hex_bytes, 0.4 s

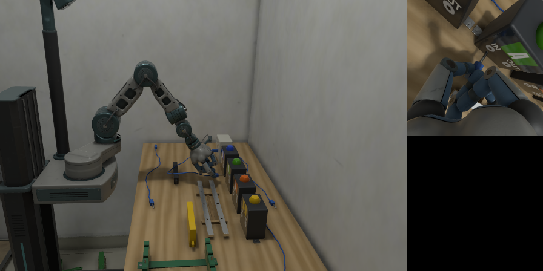R 69 709 1430, 54 84 3, 5 0 -100, 10, tips 0 -14 156, -23 0 99, 0 15 159, 10 0 138. Base. Camera 770, 1 34 94, 100 -4 0

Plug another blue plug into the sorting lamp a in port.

8C57F58827E87F581FFFF800800800800800800800800800800800800800800800
